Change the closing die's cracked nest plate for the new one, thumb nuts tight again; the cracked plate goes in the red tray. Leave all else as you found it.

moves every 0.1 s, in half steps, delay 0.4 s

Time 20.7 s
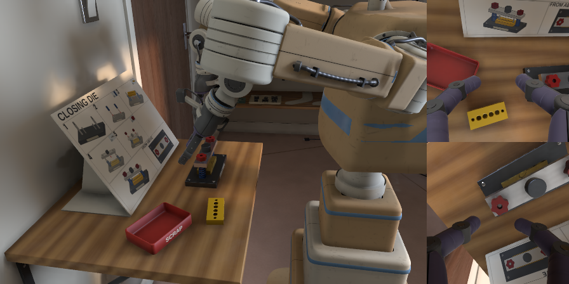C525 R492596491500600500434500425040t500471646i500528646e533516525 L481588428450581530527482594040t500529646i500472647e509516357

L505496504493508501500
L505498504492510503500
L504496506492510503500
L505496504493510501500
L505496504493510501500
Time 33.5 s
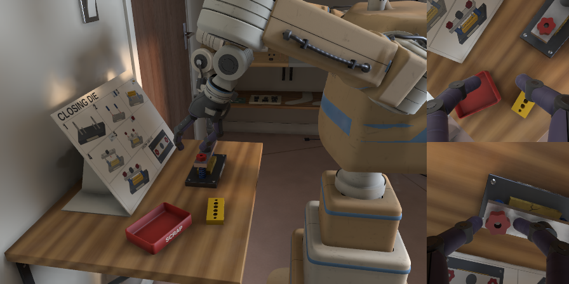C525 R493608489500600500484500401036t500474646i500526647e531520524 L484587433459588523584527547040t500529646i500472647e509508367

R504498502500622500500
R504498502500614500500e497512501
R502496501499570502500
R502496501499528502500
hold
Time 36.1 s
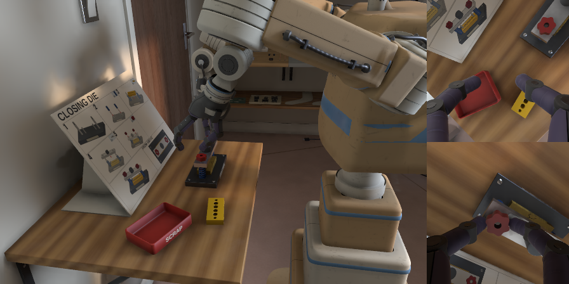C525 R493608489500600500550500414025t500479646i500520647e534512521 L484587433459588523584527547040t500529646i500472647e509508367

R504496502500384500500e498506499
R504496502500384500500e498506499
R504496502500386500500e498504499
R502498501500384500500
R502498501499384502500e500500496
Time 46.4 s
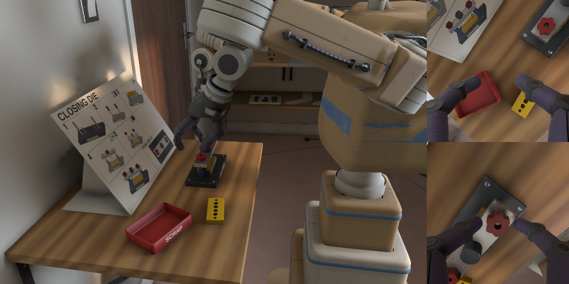C525 R493607490500600500598500520036t500473646i500526647e532520524 L484587433459588523584527547040t500529646i500472647e509508367

R504498502500614500500e500502496
R504498502500616500500e499506497
R504496502500614500500e499504497
R503496503500614500500e500500496
R504498502500616500500e500502496
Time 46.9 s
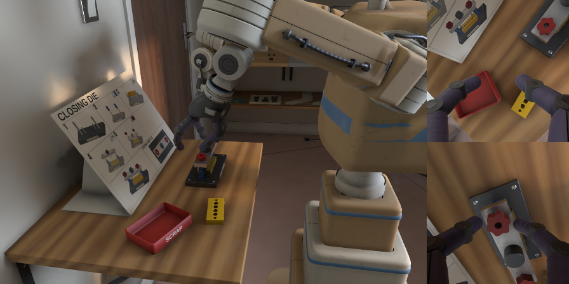C525 R493607489500600500575500434036t500473646i500526647e531520524 L484587433459588523584527547040t500529646i500472647e509507367

R504498502500616500500e500502496
R502498501500616500500e501498498
R502498501500614500500
R504498502500614500500e499504497
R504498502500606500500
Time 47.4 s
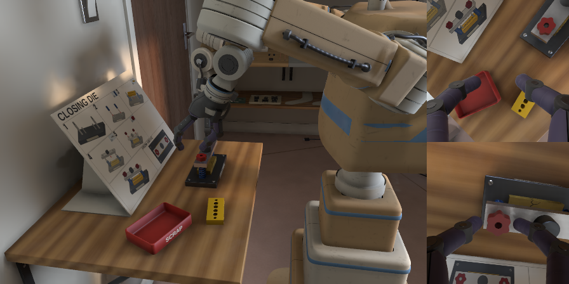C525 R493607489500600500470500405036t500473646i500526647e532520524 L484587433459588523584527547040t500529646i500472647e509508367

R504496502499570502500
hold
R503498503500504500500
hold
hold
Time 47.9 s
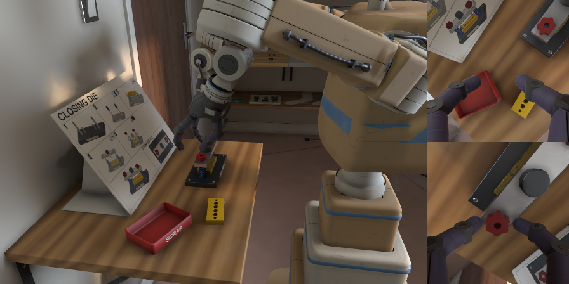C525 R493607489500600500404500472036t500473646i500526647e531521524 L484587433459588523584527547040t500529646i500472647e509508367

Rt500506500i500495500
hold
Ri500495500
Rt500504498i500494498
R502498501500492500500t500509496i500487495
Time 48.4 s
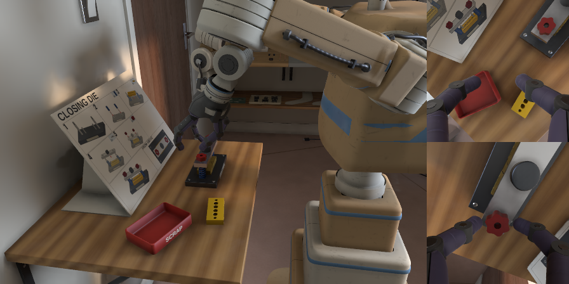C525 R493608490500600500403500477036t500474646i500526647e531521524 L484587433459588523584527547040t500529646i500472647e509508367

R502498501500452500500t500513495i500482493
R502496501499408502500t500514495i500480493
R502496501499384502500t500520492i500473488e506474490
R504496502500380500500
R504496502500380500500t500521492
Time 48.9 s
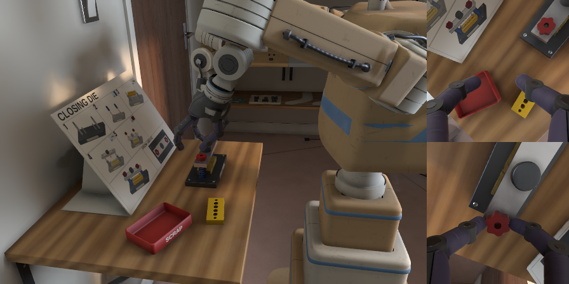C525 R493608490501600500404501471025t500479646i500520646e531520523 L484587433459588523584527547040t500529646i500472647e509508367

R504496502500378500500t500518493i500475490
R504496502500378500500t500517493i500477490
R502496501500380500500t500516494i500478491
R504496502500380500500t500515495i500479492e500500494
R504496502500380500500t500514495i500480492e498506499
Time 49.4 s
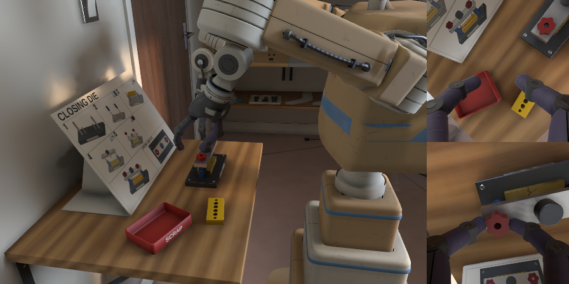C525 R493608490500600500476500403023t500480645i500519646e533514521 L484587433459588523584527547040t500529646i500472647e509508368

R504496502500382500500i500481493e498506499
R504496502500382500500t500513495i500482493e499502497
R504496502500380500500t500512496i500483494e499502497
R504496502500380500500i500484494e499502497
R504496502500378500500e500502496
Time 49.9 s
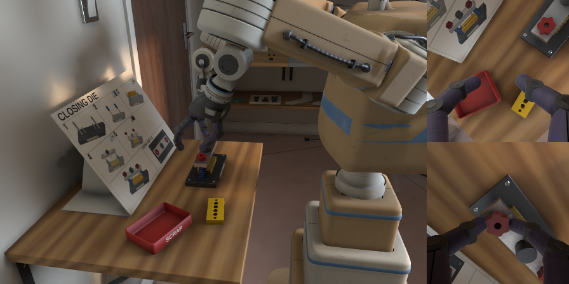C525 R493608489500600500575500434024t500480646i500520646e534512520 L484587433459588523584527547040t500529646i500472647e509508367

R504496502500378500500t500511496e499504497
R504496502500380500500i500485495e498506499
R502496501498380499500
R502496501498380499500i500486495e501500498
R504496502499378502500t500510497e500500500
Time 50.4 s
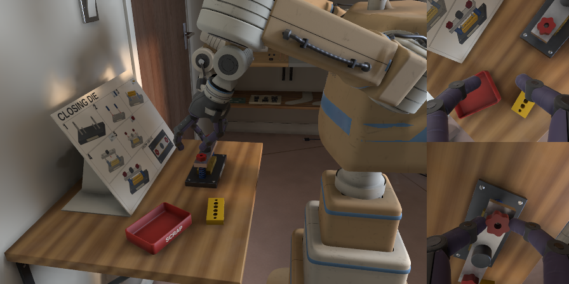C525 R493607489500600500593500536024t500479646i500520646e534512520 L484587433459588523584527547040t500529646i500472647e509508367

R503496503499380502500e497504501
R501496503500380500500i500486495e498504499
R502498501500376500500t500510497i500487495
R502498501500386500500t500509497i500488496
R504496502500426500500
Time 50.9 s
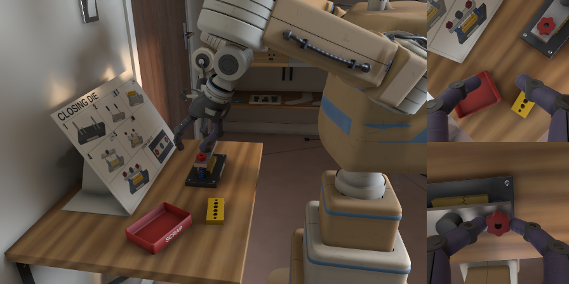C525 R493607489500600500512500599024t500479646i500520646e534512520 L484587433459588523584527547040t500529646i500472647e509508367

Rt500508497i500488496
hold
hold
R502498501500504500500t500504499i500494498
R502498501500508500500t500501500i500500501
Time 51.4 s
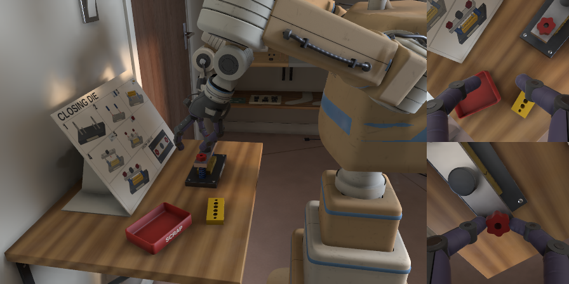C525 R493607490500600500432500573024t500479646i500520646e535510519 L484587433459588523584527547040t500529646i500472647e509508368

R502496501500526500500t500498500i500502500
R502496501499550502500t500496500i500504500
R503498503499580502500t500496500
R504498502500602500500i500503500
R504498502500612500500
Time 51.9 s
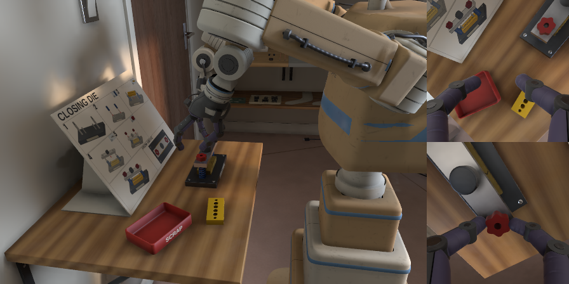C525 R493607490500600500433500575026t500479646i500521646e535510519 L484587433459588523584527547040t500529646i500472647e509508368

R504498502500614500500t500499500
R502498501500616500500
R503498499500614500500
R504498502500616500500
R504498502500616500500e496518500
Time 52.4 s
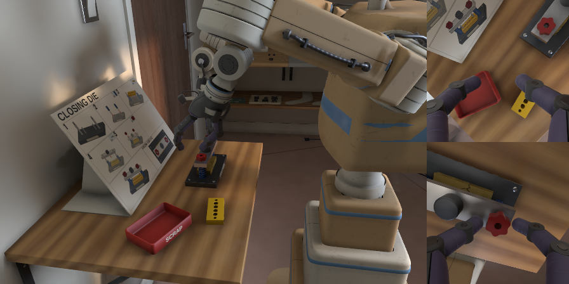C525 R493607489500600500500500600034t500474646i500525647e533514521 L484587433459588523584527547040t500529646i500472647e509508367

R503498503500616500500e499506497
R504498502500614500500
R504496502500614500500e499504493
R504498502500614500500e500496489
R504498502500614500500e499500491
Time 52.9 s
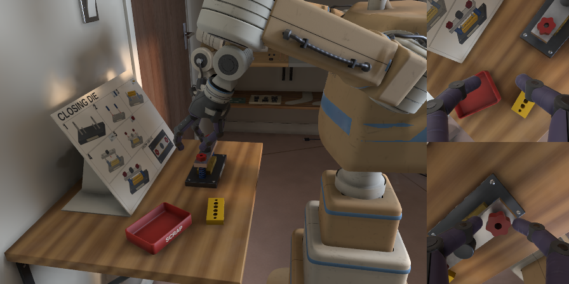C525 R493607489500600500587500549035t500474646i500525647e531520524 L484587433459588523584527547040t500529646i500472647e509508367

R504498502500616500500e500502496
R504498502500614500500e500498494
R504496502500616500500
R502496501500616500500e499504497
R504498502500614500500e500502496
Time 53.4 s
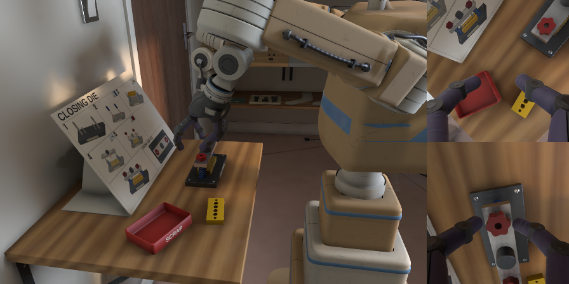C525 R493607489500600500582500442035t500474646i500525647e532520524 L484587433459588523584527547040t500529646i500472647e509508367

R504498502500614500500e500498494
R504498502500616500500e500502496
R504498502500616500500e499504497
R504498502499616502500e498506499
R503496503499616502500e498506499
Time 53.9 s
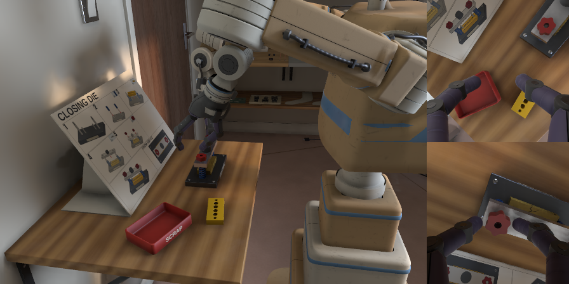C525 R493607489500600500502500400035t500474646i500525647e532519523 L484587433459588523584527547040t500529646i500472647e509508367

R504498502500608500500e500502496
R502498501500568500500
R502498501500528500500
hold
hold
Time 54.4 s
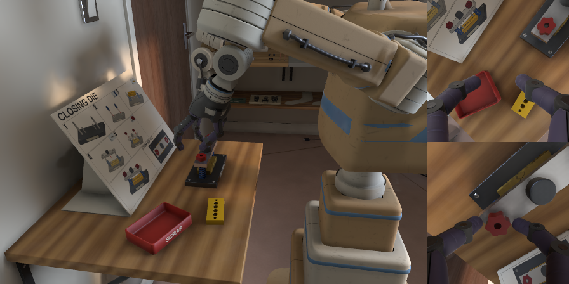C525 R493607490500600500410500457035t500474646i500525647e532520524 L484587433459588523584527547040t500529646i500472647e509508367

R504496502t500505500i500495500
hold
Rt500505500i500495500
Ri500495500
Rt500503499i500497499
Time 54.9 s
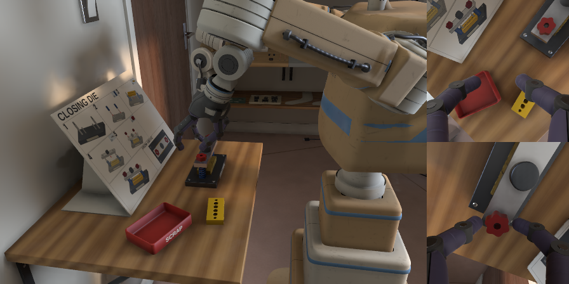C525 R493607489500600500403500477034t500474646i500525647e531520523 L484587433459588523584527547040t500529646i500472647e509508367

Rt500506498i500492497
R504498502500492500500t500508497i500490496
R504498502500450500500
R504498502500406500500i500490497
R504496502497384501500e506476490
R504496502498378499500
R504496502500378500500
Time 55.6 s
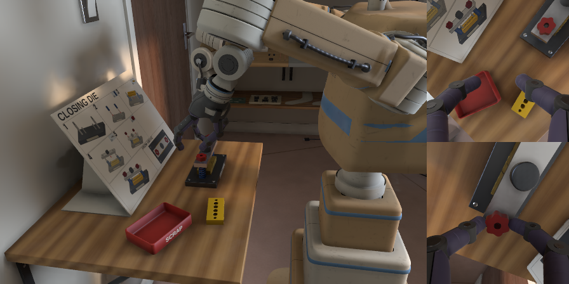C525 R493607489500600500404500471025t500479646i500520646e532519523 L484587433459588523584527547040t500529646i500472647e509508367

R504498502500378500500
R504496502500380500500
R504496502500378500500e500498494
R504498502500380500500
R504498502498378499500e498504499
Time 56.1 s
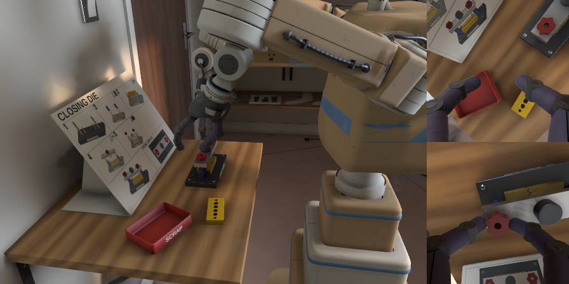C525 R493607489500600500476500403025t500479646i500520646e534513521 L484587433459588523584527547040t500529646i500472647e509508367

R504496502500378500500e497508501
R504498502500380500500
R504498502500380500500e499504497
R504496502499376502500e498504499
R504498502500378500500e499504502
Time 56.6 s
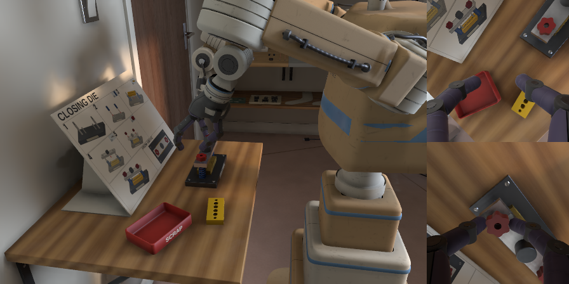C525 R493607490500600500568500427025t500479646i500520646e534512520 L484587433459588523584527547040t500529646i500472647e509508367

R503496503500376500500e499502497
R502496501500378500500e499504497
R502496501500378500500e500502500
R504494502500378500500e501500498
R503492503500376500500e501498498
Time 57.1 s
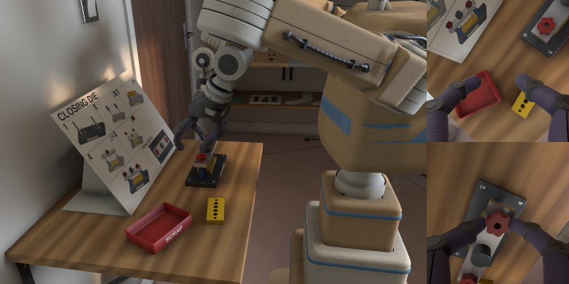C525 R493607490500600500593500537025t500479646i500520646e534512520 L484587433459588523584527547040t500529646i500472647e509508367

R502494501500380500500e501500498
R502494501498388499500e499502497
R502494501498428499500
R501496503500472500500
R504498502
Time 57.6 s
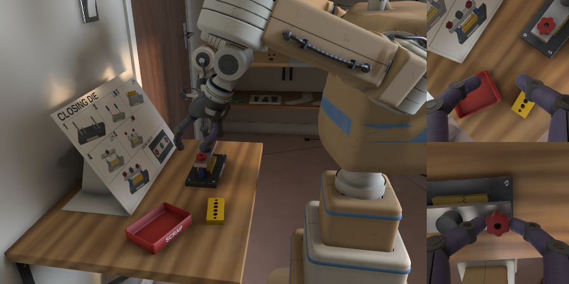C525 R493606490500600501519499598025t500479646i500520646e534511520 L484587433459588523584527547040t500529646i500472647e509508367

hold
R504496502 L503498503498498499500
R502494501 L504500512498494495500
R502490501 L505502526497490486500
R503490503 L503506546495480474500
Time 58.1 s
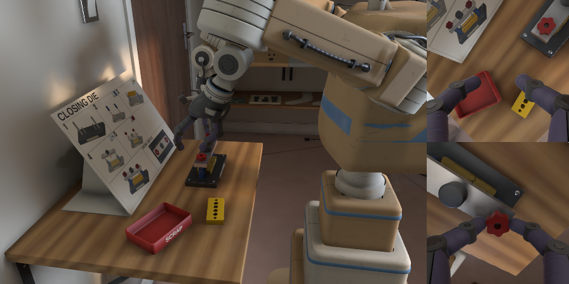C525 R493606490500600500466500594025t500479646i500520646e534511520 L484587433459588523584527547040t500529646i500472647e509508367

R505492513 L504512564491472464500e493492601
R524504562500506500500 L507518578489468459500e500494626
R542520608499512502500 L508520586488466461500
R541544599497512501500 L509520579490472468500
R527562561e493550560 L506518563491478475500e519522607
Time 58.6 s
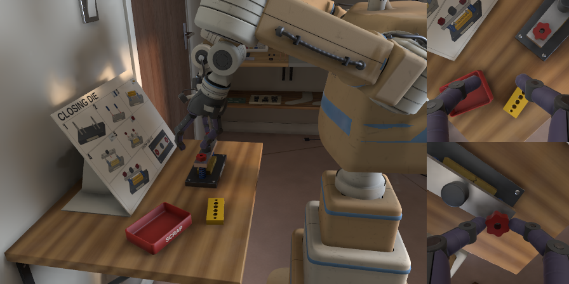C525 R493605490500600500466500594025t500479646i500520646e535510521 L484589439469594516582517555041t500529646i500472647e508507381

R513568527501504498500e484564528 L503514540493484484500e522514583
R507566509e483564510 L501506524497490492500
R504550502e487552501 L503502510
R503534499e491538501
R503518497e494524498 L503498499500500500500
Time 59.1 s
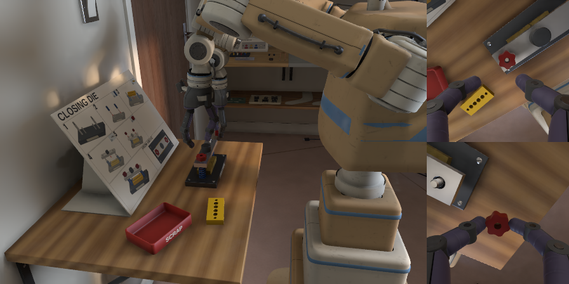C525 R500615509500600499473501596025t500479646i500520646e535516540 L487595458497600501568501573041t500529646i500472647e512510411

R503508499
hold
L502498496
hold
hold
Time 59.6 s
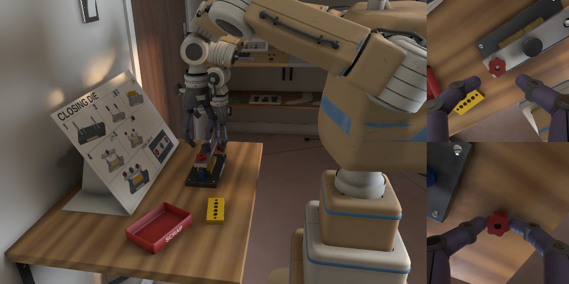C525 R501626510500600500474500597025t500479646i500520646e533524541 L487596461500600500566500575041t500529646i500472647e513511414

hold
hold
R502498496
L502498494
R502498496
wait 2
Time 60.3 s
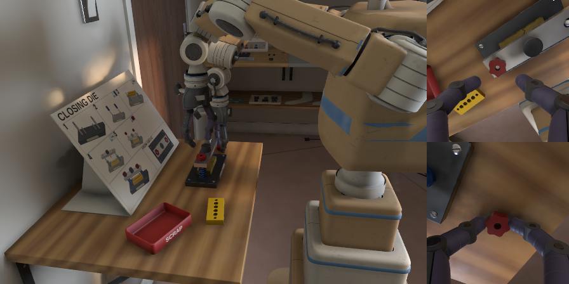C525 R501626510500600500474500597024t500479646i500520646e533524541 L487596460500600500566500575041t500529646i500472647e513511414

hold
L503506497
L505518498
L505532498
L503540499
L503542499
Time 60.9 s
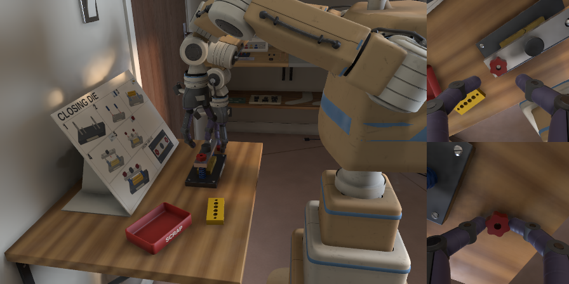C525 R501626509500600500474500597024t500479646i500520646e533524541 L487596460500600500566500575041t500529646i500472647e512511413

L503536499
L503522497
L503510499
hold
L503500497
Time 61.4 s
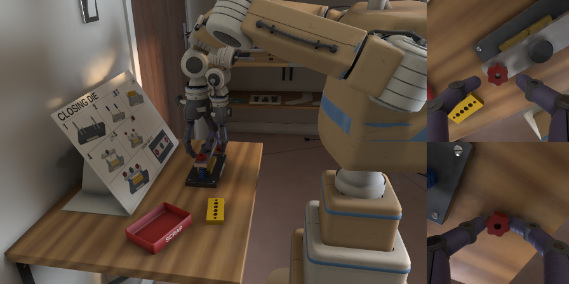C525 R501626509500600500474500597024t500479646i500520646e533524541 L487604460500600499566500575041t500529646i500472647e511516414

hold
hold
Rt500505499i500492498 Lt500493500i500507500
Rt500502500i500497500 Lt500496499i500506499
Rt500499500i500501500 Lt500486496i500520494
